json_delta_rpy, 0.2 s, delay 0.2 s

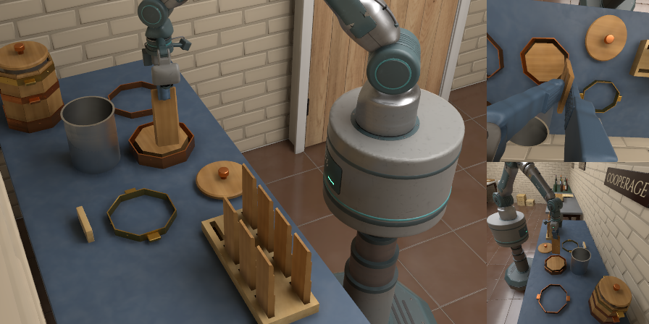R 580 -204 245, 1 2 -100, -7 100 2, 8. Base. Camera 607 1327 1247, -12 -77 -63, -99 16 -1

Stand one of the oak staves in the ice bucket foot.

{"arm": {"position": {"x": 12.2, "y": -43.7, "z": -1.3}, "rotation": {"roll": -0.1, "pitch": -0.2, "yaw": 3.2}, "grip": 0.00}}
